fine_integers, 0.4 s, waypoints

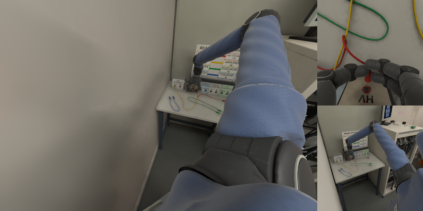R 644 -937 45, 5 -8 -100, 82 58 0, 0, tips 0 -13 159, 15 -1 158, -15 12 162. Base. Head -39 40. Camera 122 -63 661, 60 -47 -65, -62 -78 0
64398,-93738,4500,14087,27134,-669,0,0,-1313,15947,1517,-91,15840,-1517,1193,16201,0,0,0,-6723,6999

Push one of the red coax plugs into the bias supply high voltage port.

64824,-94512,4391,13787,26773,-1087,0,0,586,14545,1517,-1101,15109,-1517,-751,15046,8,1,0,-6716,6999
